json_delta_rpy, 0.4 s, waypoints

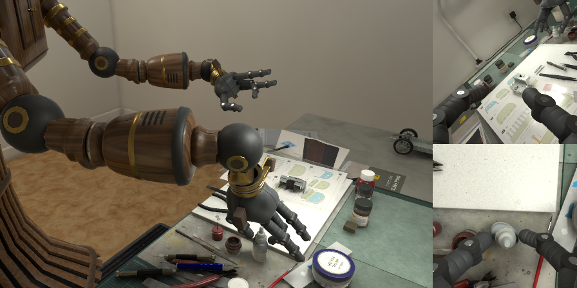R 626 -499 780, 28 22 -94, 78 -62 9, 29, tips 0 -24 144, 23 84 143, 0 23 146, -23 84 142. L 703 -78 912, 28 -95 -16, -80 -14 -59, 38, tips 0 29 145, 23 -100 131, 0 -27 146, -23 -100 131. Camera 431 -1038 1239, 17 89 -42, 98 -19 2

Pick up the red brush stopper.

{"right": {"position": {"x": -1.1, "y": -1.1, "z": 4.1}, "grip": 0.28, "thumb": {"thumb_x": 0.0, "thumb_y": -3.0, "thumb_z": -0.1}, "index": {"index_x": 0.0, "index_y": 18.1, "index_z": -13.2}, "middle": {"middle_x": 0.0, "middle_y": 2.4, "middle_z": 0.0}, "ring": {"ring_x": 0.0, "ring_y": 17.7, "ring_z": -12.7}}, "left": {"position": {"x": -0.1, "y": -0.1, "z": 0.0}, "thumb": {"thumb_x": 0.0, "thumb_y": -0.6, "thumb_z": -0.1}, "index": {"index_x": 0.0, "index_y": -2.5, "index_z": -2.7}, "middle": {"middle_x": 0.0, "middle_y": 0.6, "middle_z": -0.1}, "ring": {"ring_x": 0.0, "ring_y": -2.5, "ring_z": -2.7}}}
